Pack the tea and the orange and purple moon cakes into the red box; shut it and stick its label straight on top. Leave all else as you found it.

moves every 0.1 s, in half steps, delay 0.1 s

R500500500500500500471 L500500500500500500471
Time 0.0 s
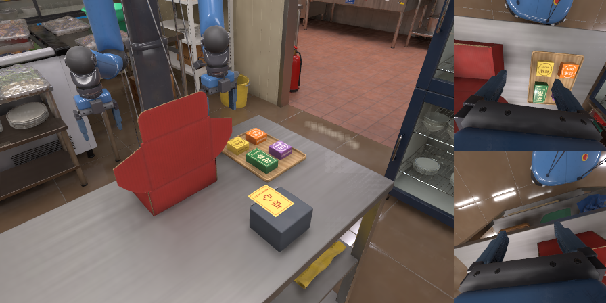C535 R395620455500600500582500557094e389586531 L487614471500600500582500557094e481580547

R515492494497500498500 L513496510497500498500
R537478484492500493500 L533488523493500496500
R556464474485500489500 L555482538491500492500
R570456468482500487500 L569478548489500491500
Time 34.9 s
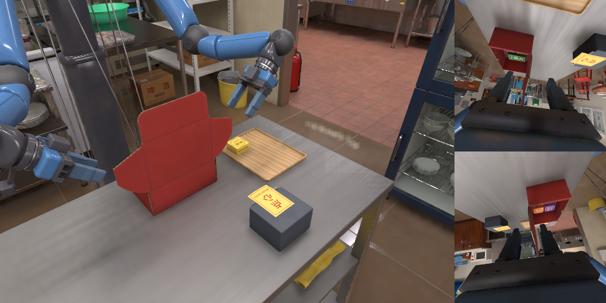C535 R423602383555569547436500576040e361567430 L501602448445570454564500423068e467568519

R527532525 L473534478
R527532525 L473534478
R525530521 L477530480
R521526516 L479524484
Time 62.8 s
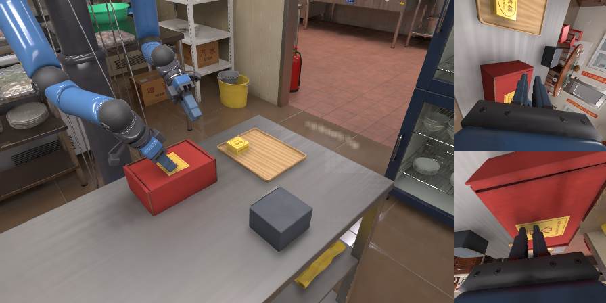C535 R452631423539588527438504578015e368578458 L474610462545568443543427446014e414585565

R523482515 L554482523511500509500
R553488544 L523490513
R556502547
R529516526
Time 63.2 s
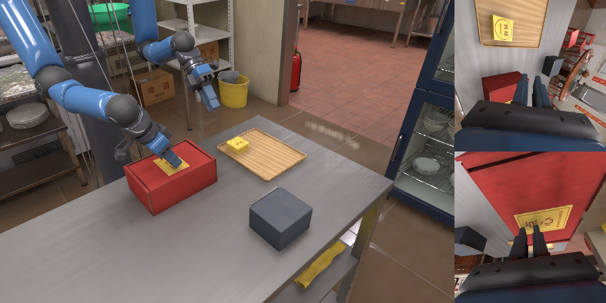C535 R460629428539588527438504578015e372577459 L484607466541574447546433442014e415585560

R506520506 L500500500
R498512499
R497502498
R496488500
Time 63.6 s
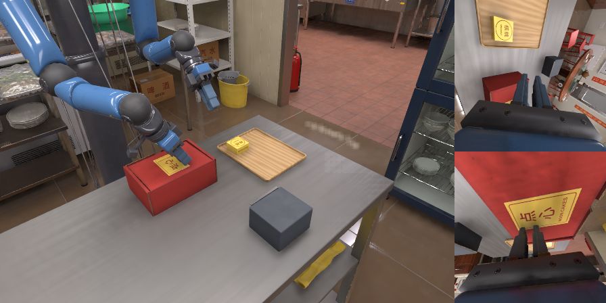C535 R462631430540588527438504578015e372577459 L483607467542574447546433442014e415585560

R482484520
R457490556
R451506562
R471520534
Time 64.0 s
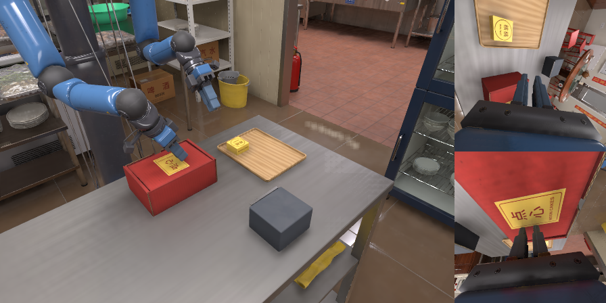C535 R456629437539588526438504578015e364581465 L484607466541574447546433442014e415585560

R492522509
hold
R502502497
R502488497
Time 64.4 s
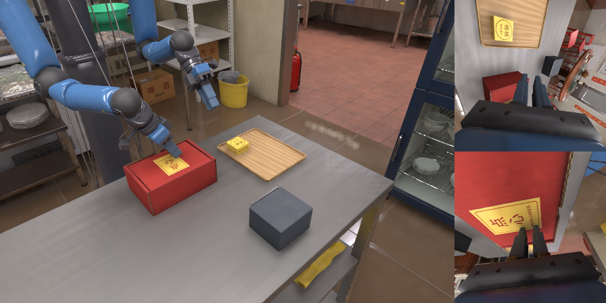C535 R454631440539588527438504578015e363582466 L483607467542574447546433442014e415585560

R492482489
R473486478
R469504478
R484518488
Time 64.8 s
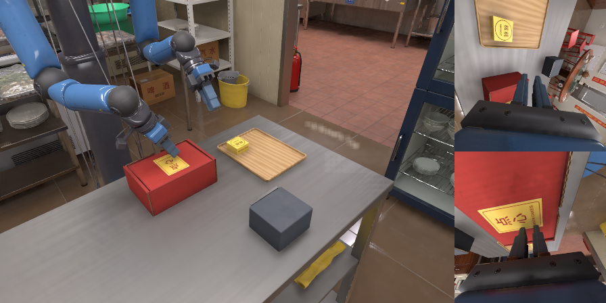C535 R451629437539588527438504578015e361582466 L484607466541574447546433442014e415585560

R495522497
hold
R501502498
R501488498
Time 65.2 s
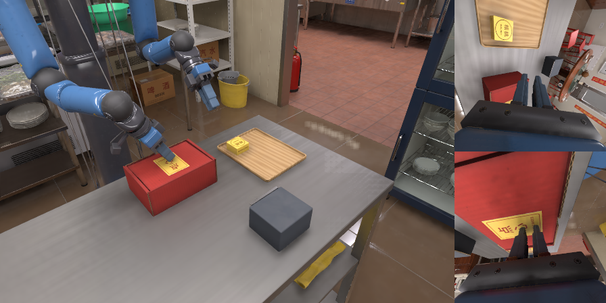C535 R449631436539588527438504578015e361582466 L483607467542574447546433442014e415585560

R490482490
R473488478
R471504479
R484518491
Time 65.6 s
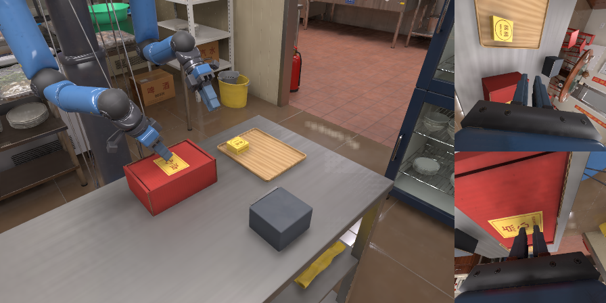C535 R446629433539588527438504578015e359583466 L484607466541574447546433442014e415585560

R497520498
hold
R501500498
R501482498
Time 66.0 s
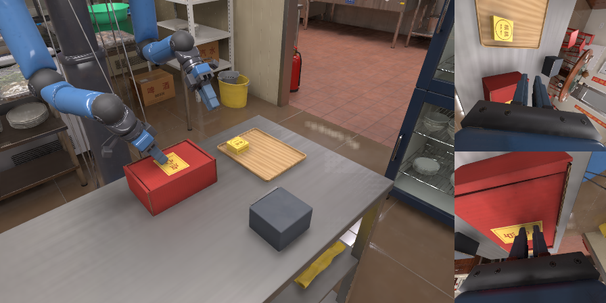C535 R445631432539588527438504578015e359583466 L483607467542574447546433442014e415585560

R502474501
hold
R499496502
hold
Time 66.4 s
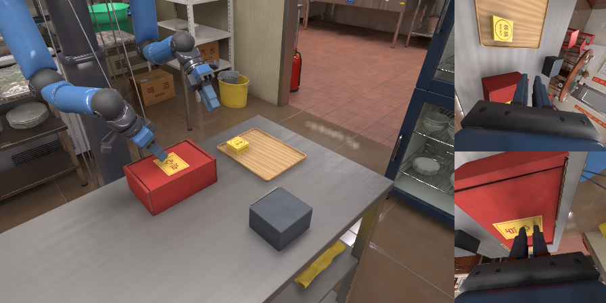C535 R445628432539588527438504578015e359583466 L484607466541574447546433442014e415585560

hold
R488478489500502500540 L500500500500500500540
R473458475501508498540 L500500500500500500540
R459458463504516493540 L500500500500500500540
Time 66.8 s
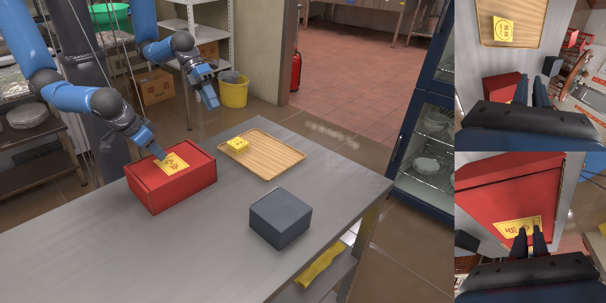C535 R443624431540588526439504579016e357583466 L484607466541574447546433442016e415585560

R448466457508522491540 L499500502500500500540
R444470453508526491540 L497498501501500498540
R445470451506530490540 L498498499501500498540
R447472452507530488529 L500500500500500500528
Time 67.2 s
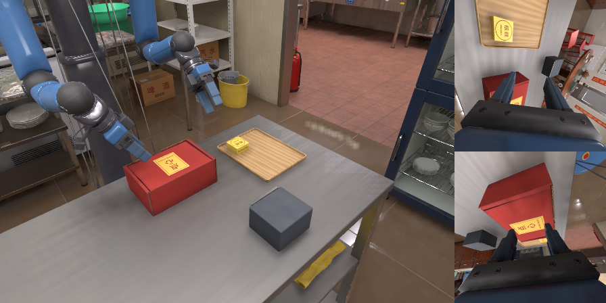C535 R432617421550584522454504589072e350585468 L483607466542574447546433442073e415585560

R445474451509528489500
R446474449508528491500
R446474449506530490500
R450476454506526490500
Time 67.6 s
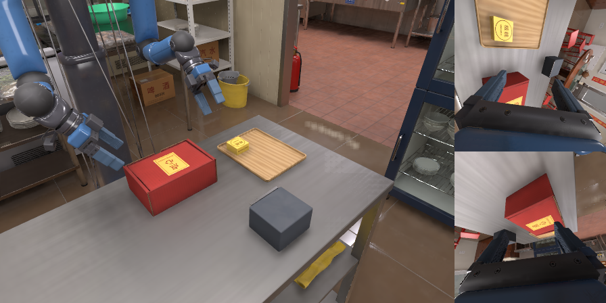C535 R420611410561578514475502597094e345585469 L484607466542574447546433442094e415585560

R459478463505522491500
R477488480
R492496493500504500500
hold
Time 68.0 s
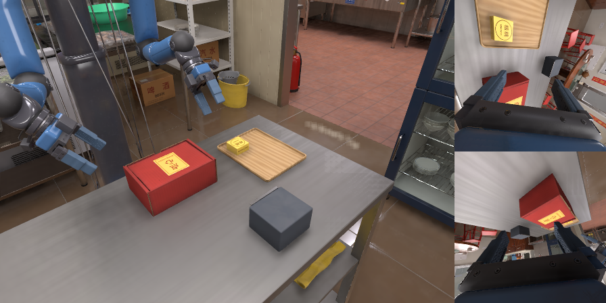C535 R412607403567574508488500599094e344585470 L483607466542574447546433442094e415585560

hold
hold
hold
hold
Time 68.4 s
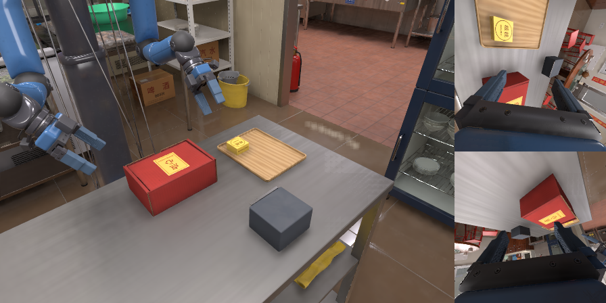C535 R412607403566574508489500599094e344585470 L484607466542574447546433442094e415585560

hold
hold
hold
hold
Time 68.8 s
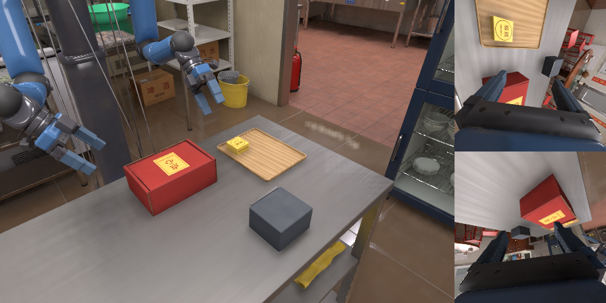C535 R412607403566574508489500599094e344585470 L484607466542574447546433442094e415585560

hold
hold
hold
hold
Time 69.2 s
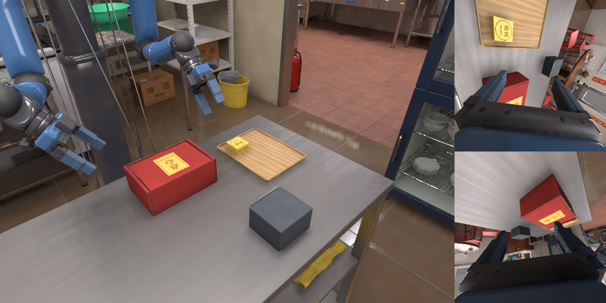C535 R412607403566574508489500599094e344585470 L484607466542574447546433442094e415585560

done
